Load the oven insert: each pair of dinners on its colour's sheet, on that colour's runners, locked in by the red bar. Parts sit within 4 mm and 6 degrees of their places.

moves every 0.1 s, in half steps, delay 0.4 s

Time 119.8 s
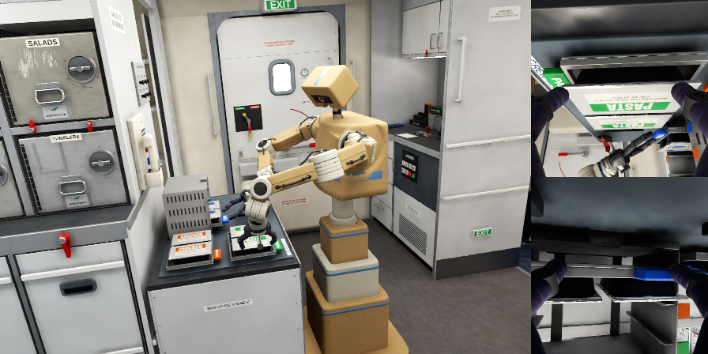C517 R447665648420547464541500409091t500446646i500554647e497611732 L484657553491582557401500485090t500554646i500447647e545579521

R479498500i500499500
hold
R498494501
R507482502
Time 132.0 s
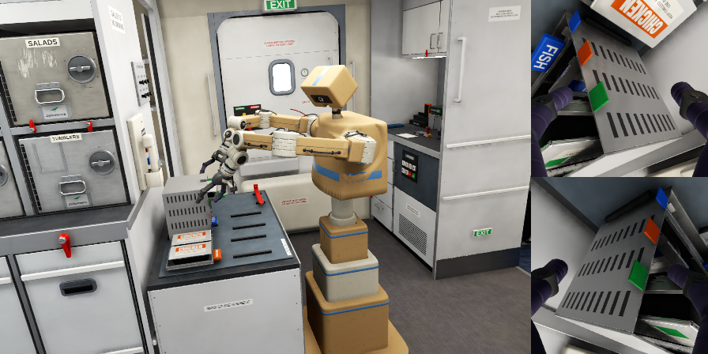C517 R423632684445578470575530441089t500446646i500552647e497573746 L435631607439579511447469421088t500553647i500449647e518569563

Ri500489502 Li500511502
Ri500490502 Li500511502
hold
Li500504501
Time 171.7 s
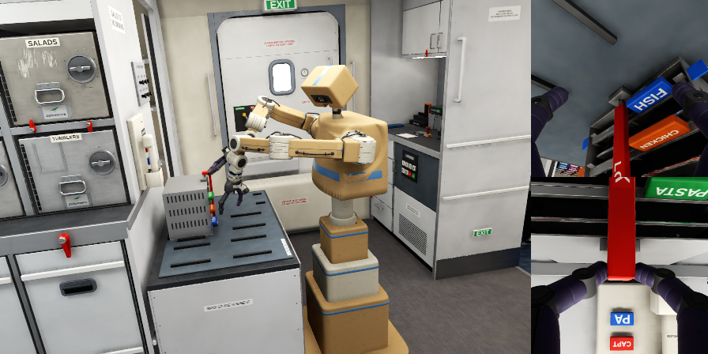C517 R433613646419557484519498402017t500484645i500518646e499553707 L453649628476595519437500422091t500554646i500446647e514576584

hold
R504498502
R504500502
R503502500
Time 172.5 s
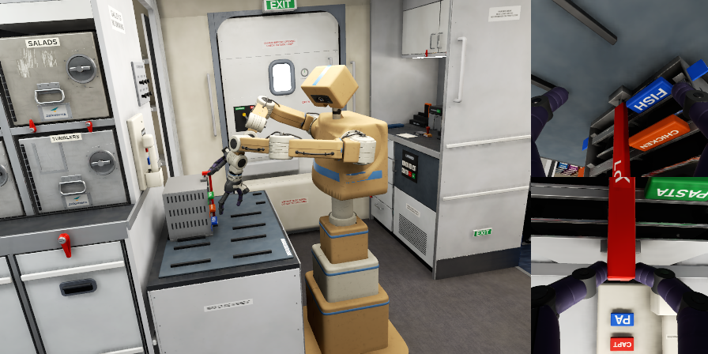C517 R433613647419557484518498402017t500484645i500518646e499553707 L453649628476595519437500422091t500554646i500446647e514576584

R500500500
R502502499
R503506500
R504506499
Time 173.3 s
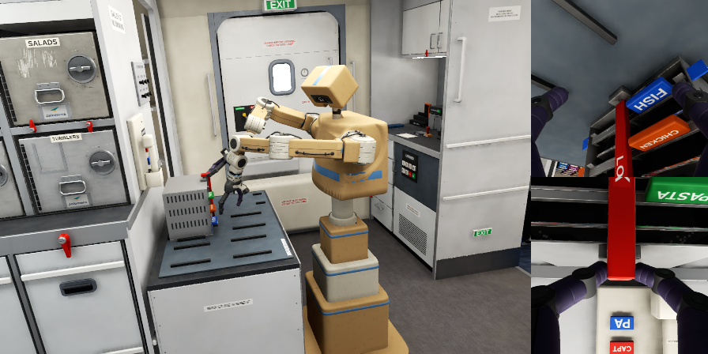C517 R432615646419557484518498402017t500484645i500518646e498555707 L453649628476595519437500422091t500554646i500446647e514576584

R503498500t500524488i500463479
Rt500508497i500486495
Rt500499500i500501500
Rt500497500i500503500
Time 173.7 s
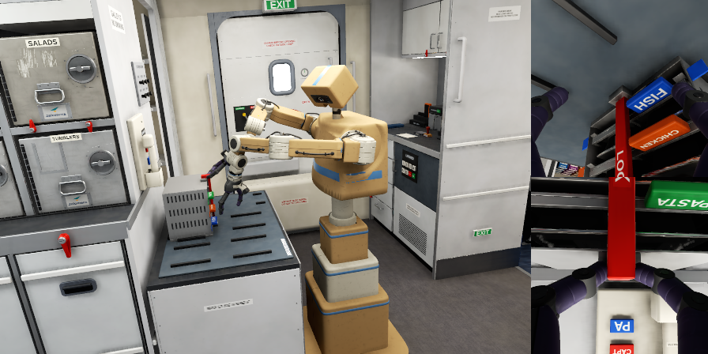C517 R432616646419557484518498402017t500484645i500518646e498556706 L453649628476595519437500422091t500554646i500446647e514576584

Rt500496500i500504500
Rt500488500i500511500
Ri500510500
Rt500493501i500507500
Ri500502500
hold
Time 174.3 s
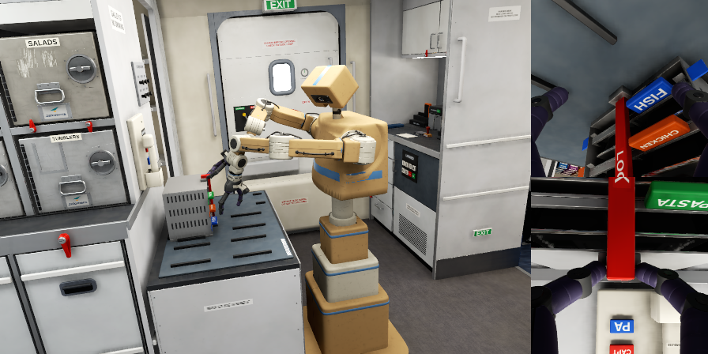C517 R432616646419557484518498402026t500479645i500522646e498556706 L453649628476595519437500422091t500554646i500446647e514576584

R507496502 L507496496
R520488504 L518488484
R535480510 L531478471e503486445
R546488526 L541470462e508474433
R552502545e505484530 L546466458e511468433
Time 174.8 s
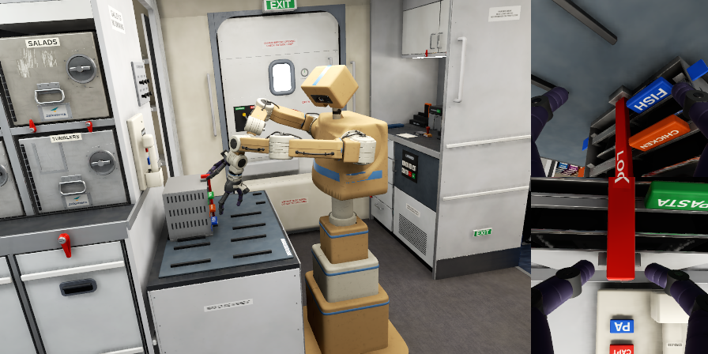C517 R432616646419557484518498402043t500470646i500530646e498556706 L453649628476595519437500422091t500554646i500446647e514576584

R556518563e509476532 L546468458e516464439
R557524570e509476532 L544470462e519468445
R549524561e510480523 L540472463e518476453
R534516542e511482509 L532476473e515482466
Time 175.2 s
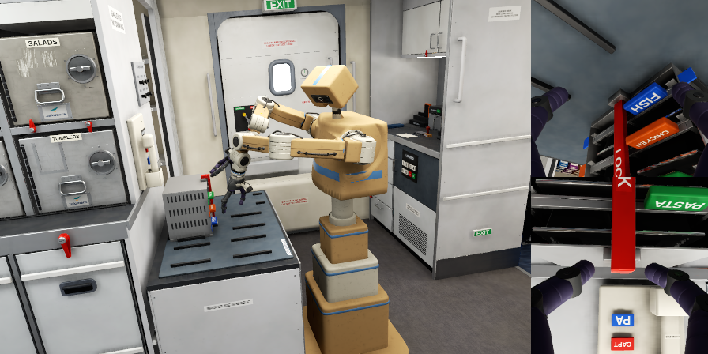C517 R437614649419556483519498402043t500470646i500530646e498553709 L458646623475595519437500422091t500554646i500446647e515573574

R519508523e507488502 L518484484e508486482
L508494494
L503498500
R501498502
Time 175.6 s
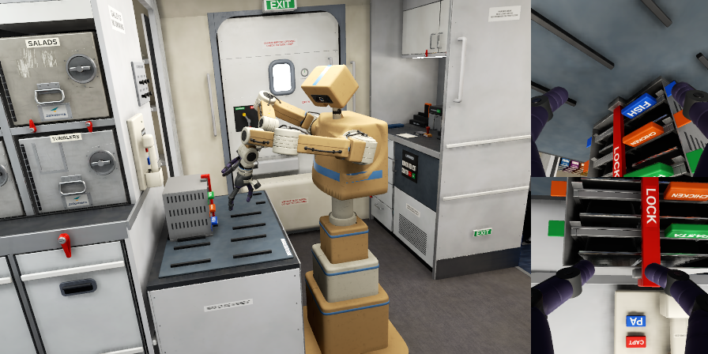C517 R448619661419556483519498402043t500470646i500530646e501548715 L467640615475595519437500422091t500554646i500446647e519566561

hold
hold
L503496503
L501496504
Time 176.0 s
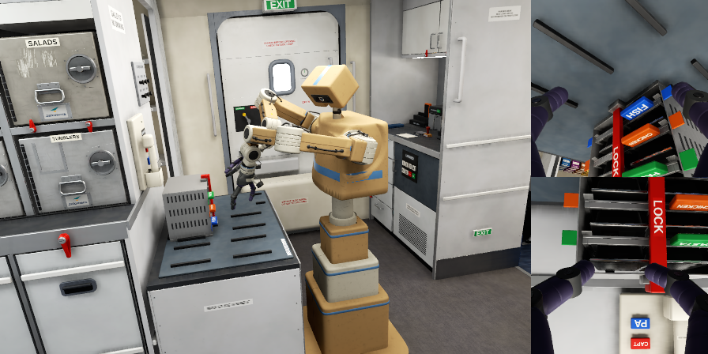C517 R450620664419557483519498402043t500470646i500530646e502546716 L469638612476595519437500422091t500554646i500446647e520564558

hold
hold
L503498500
hold
hold
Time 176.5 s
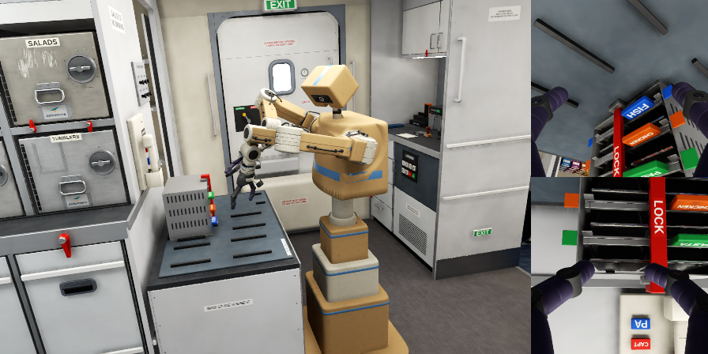C517 R450620664419557484518498402043t500470646i500530646e502546716 L469638613476595519437500422091t500554646i500446647e520564559

hold
hold
hold
hold
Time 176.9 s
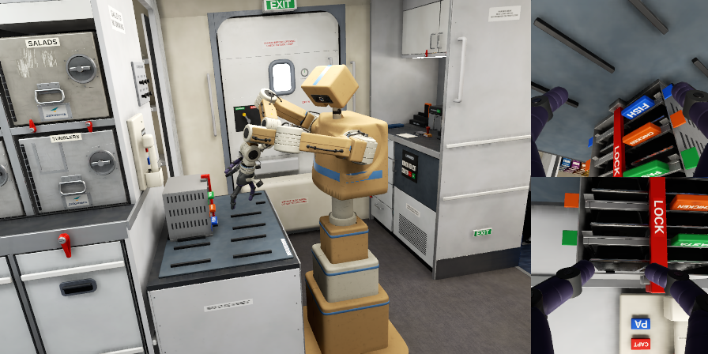C517 R450620664419557484518498402043t500470646i500530646e502546716 L469638613476595519437500422091t500554646i500446647e520564559

hold
hold
hold
hold
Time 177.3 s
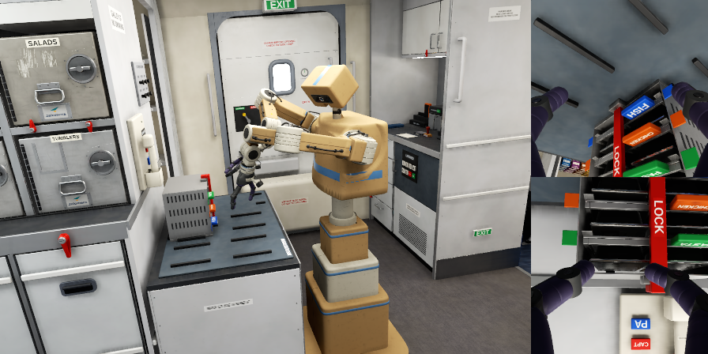C517 R450620664419557484518498402043t500470646i500530646e502546716 L469638613476595519437500422091t500554646i500446647e520564559

done
